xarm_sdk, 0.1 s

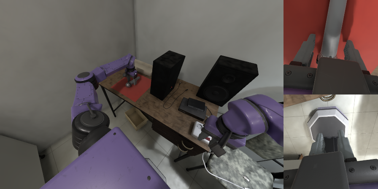R 363 -46 195, 0 0 -100, 12 -99 0, 30. L 495 576 30, 0 0 -100, 14 -99 0, 62. Base. Camera 105 56 596, 46 47 -76, 71 -70 0
right.set_servo_cartesian([363.5, -45.9, 194.7, -180.0, -0.2, 7.0])
right.set_gripper_position(271)
left.set_servo_cartesian([494.8, 575.5, 30.1, 179.9, -0.2, 8.2])
left.set_gripper_position(562)
base.move(0.0, 0.0, 0.0)

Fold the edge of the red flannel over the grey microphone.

right.set_servo_cartesian([363.3, -46.2, 194.8, -180.0, -0.2, 7.0])
left.set_servo_cartesian([485.8, 563.6, 85.9, 179.9, -0.2, 4.7])
